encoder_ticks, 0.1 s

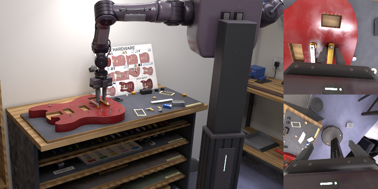R joints 157 53 -121 141 -77 44 -157, 305 -190 439, 0 1 -100, -51 -86 0, 110. L joints 75 93 -116 97 -49 -3 -63, 289 520 74, 0 -1 -100, 42 -91 0, 25. Torso joints 915. Base. Camera -1466 696 714, 92 -21 -32, -20 -98 5
3837,2651,676,3647,1168,2546,259,110,2906,3104,724,3148,1490,2009,1333,25,915,0,0,2048

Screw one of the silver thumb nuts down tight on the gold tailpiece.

3838,2651,676,3647,1168,2545,260,110,2909,3111,729,3155,1481,2007,1332,32,915,0,0,2048
